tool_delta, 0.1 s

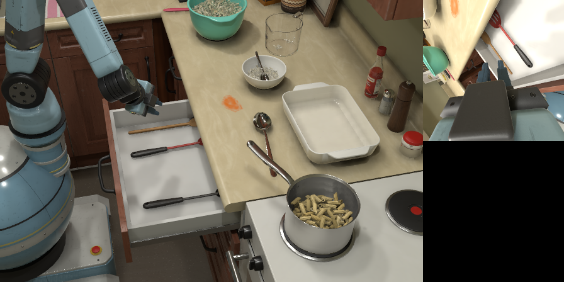R -168 1077 1331, 37 78 51, -29 62 -73, 20. Camera 2062, 0 67 74, 100 0 0

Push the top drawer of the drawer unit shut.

R472539475507502486500
